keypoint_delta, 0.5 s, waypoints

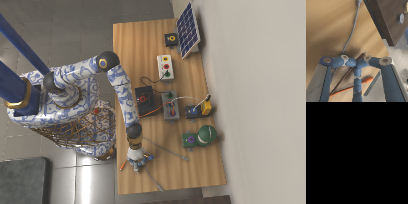R -107 1218 133, 1 82 -57, -87 -27 -40, 2, tips 0 -10 131, 6 3 128, -8 6 132. Base. Camera 2034, -2 93 38, 100 2 0

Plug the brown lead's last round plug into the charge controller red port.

R466424559494522544499529550t500506498i496498499m508494495 B500500500
